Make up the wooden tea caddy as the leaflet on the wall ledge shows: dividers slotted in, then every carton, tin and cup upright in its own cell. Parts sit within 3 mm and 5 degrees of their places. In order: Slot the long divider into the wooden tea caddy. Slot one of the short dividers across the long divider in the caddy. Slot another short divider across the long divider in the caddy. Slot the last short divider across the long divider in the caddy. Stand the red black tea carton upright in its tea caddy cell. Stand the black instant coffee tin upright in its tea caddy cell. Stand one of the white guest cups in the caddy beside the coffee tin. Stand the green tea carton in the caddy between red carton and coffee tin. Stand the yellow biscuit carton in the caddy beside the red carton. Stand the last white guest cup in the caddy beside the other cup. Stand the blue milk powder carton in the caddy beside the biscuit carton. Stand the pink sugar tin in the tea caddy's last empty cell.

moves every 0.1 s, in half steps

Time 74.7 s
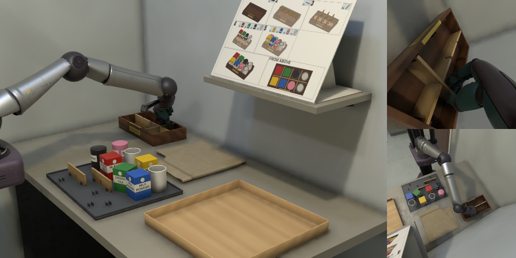C519 R469670767530591527446493584002t515539624i524555625m506556625r491540560l479538554e399594692

R499500497t501511496i498494498m499495498l499500500
Rt500503499i500499499m500499499l499500500
R499502497t500498500i500501500m500501500l501500500
Rt500497500i500503500m500503500l501500500
Rt500494500i500507500m500506500r500500501l501500501
Rt500494500i500507500m500506500r500500502l500500502
Rt500496500i500504500m500503500
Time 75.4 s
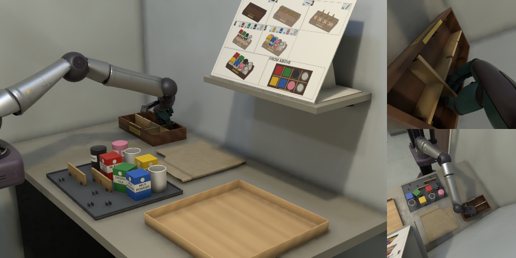C519 R470671767530591527446493584015t514532624i524562625m507562625r491540562l479538556e399595692

Rr500500502
R499488497502502501500t501500500r500500502l500500501
R499470497502504504500l500500501
R496454488503512509500r499500502l500500501
R488444474505522515500l500500501
R476444452505532522500r500500502l500501501
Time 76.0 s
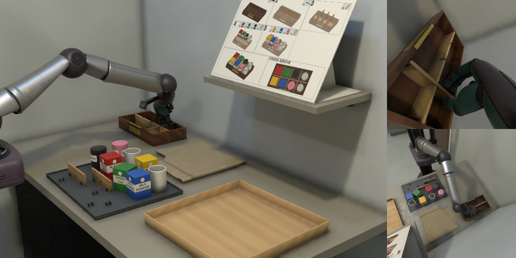C519 R469665766528592527451490587016t515531624i524562625m507562625r490540565l479538558e397590691

R464448427507536526500
R451454402507538526500l500501501
R442462387508534524500
R436470378506532523500l500500501
R432478373505528522500
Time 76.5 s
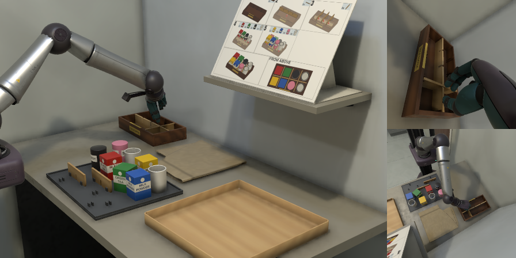C519 R459657747519595526477479595016t515532624i524562625m507562625r490540566l478539559e388568684

R434484370503528521500
R434488370505530522500
R434488370506532523500
R434490370505534525500
R435490368505534525500
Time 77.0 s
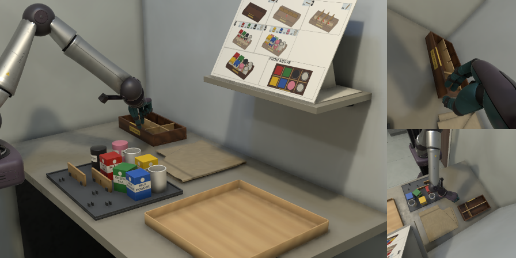C519 R446654721510596527502473596016t515532624i524562625m507562625r490540566l478539559e379553672

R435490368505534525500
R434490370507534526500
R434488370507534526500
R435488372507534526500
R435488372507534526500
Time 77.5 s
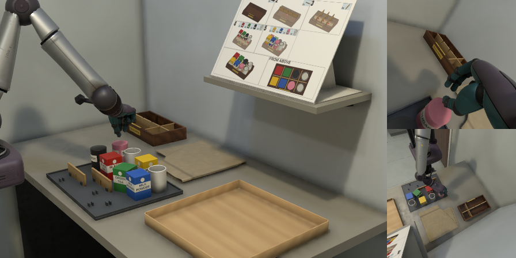C519 R432652695500595531530471591016t515532624i524562625m507562625r490540566l478539559e372543659

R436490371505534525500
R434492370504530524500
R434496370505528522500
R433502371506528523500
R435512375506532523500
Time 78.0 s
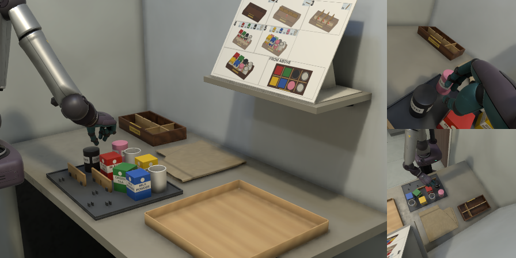C519 R419650669492593536554474580016t515532624i524562625m507562625r490540566l478539559e367538647

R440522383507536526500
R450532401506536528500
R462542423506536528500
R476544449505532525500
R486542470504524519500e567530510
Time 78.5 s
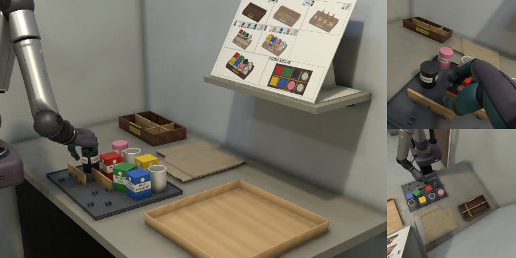C519 R409657650485589543576482563016t515532624i524562625m507562625r490540566l478539559e375541644

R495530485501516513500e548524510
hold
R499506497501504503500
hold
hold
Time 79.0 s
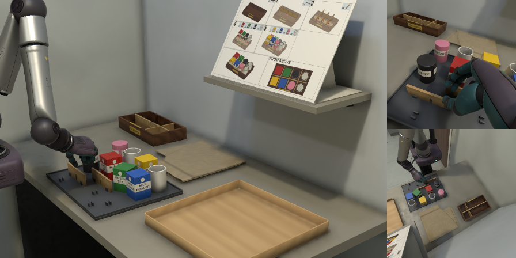C519 R408660649483588545581486557016t515532624i524562625m507562625r490540566l478539559e382544645

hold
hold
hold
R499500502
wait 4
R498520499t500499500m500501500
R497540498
